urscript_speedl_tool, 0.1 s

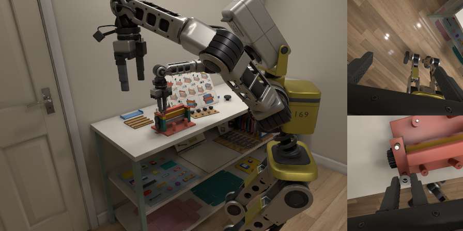R -82 476 1261, 0 100 1, 77 -1 64, 19. L -127 180 722, 0 100 0, 25 0 97, 110. Base. Camera 622, -2 38 93, 100 5 0

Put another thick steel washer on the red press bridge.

speedl(in_tool([0.000, -0.001, 0.020, 0.00, 0.00, 0.00]), a=5) # right
rq_move(235) # right
speedl(in_tool([0.000, 0.000, 0.000, 0.00, 0.00, 0.00]), a=5) # left
rq_move(0) # left
set_base([0.000, 0.000, 0.00])
